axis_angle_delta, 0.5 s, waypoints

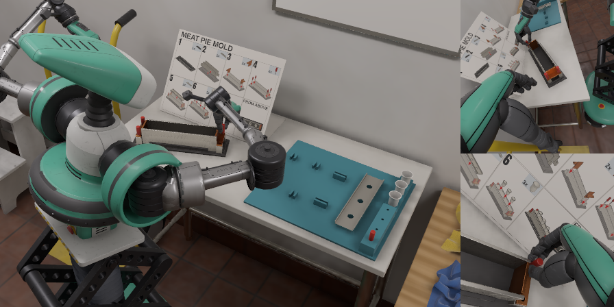R 516 85 69, 4 7 -100, 84 54 7, 5, tips 15 34 124, 23 52 125, 6 57 125, -10 42 59, -22 40 54. L 245 461 229, -19 -15 -97, -62 78 0, 96, tips 15 12 123, 21 -106 124, 4 -106 125, -13 -107 122, -28 -104 102. Base. Camera -377 -1020 1105, 50 59 -63, 77 -63 2

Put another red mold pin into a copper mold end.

right position: 0.0 0.0 -0.5; gripper: 0.9; thumb: 0.0 -0.1 0.0; index: 0.0 0.1 0.0; middle: 0.0 0.2 0.0; ring: 0.0 0.0 0.0; little: 0.1 0.0 0.0
left position: 0.0 0.0 0.0
base: 0.0 0.0 0.0
